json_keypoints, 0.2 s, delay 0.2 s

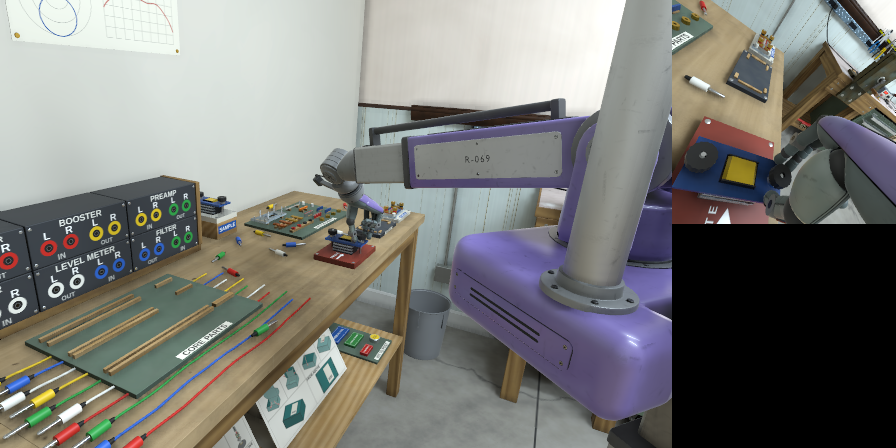R 667 75 67, -1 0 -100, 35 -94 0, 31, tips 15 25 122, 23 71 123, 6 71 122, -8 30 71, -18 31 63. Base. Camera -312 568 466, 87 -37 -32, -38 -92 5
{"arm": {"points": [667.9, 74.5, 187.1, 657.9, 98.7, 67.2, 675.7, 50.6, 67.0], "thumb": [14.8, 24.7, 121.8], "index": [23.4, 70.8, 123.2], "middle": [6.4, 71.1, 122.5], "ring": [-8.5, 29.9, 70.8], "little": [-17.9, 30.8, 62.8]}, "base": [0.0, 0.0, 0.000]}

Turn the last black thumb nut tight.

{"arm": {"points": [666.0, 73.3, 187.4, 641.7, 81.7, 67.5, 689.4, 65.2, 67.3], "thumb": [14.9, 24.6, 121.6], "index": [23.4, 70.3, 123.2], "middle": [6.4, 70.5, 122.4], "ring": [-8.4, 31.6, 76.2], "little": [-17.5, 31.8, 67.7]}, "base": [0.0, 0.1, 0.000]}
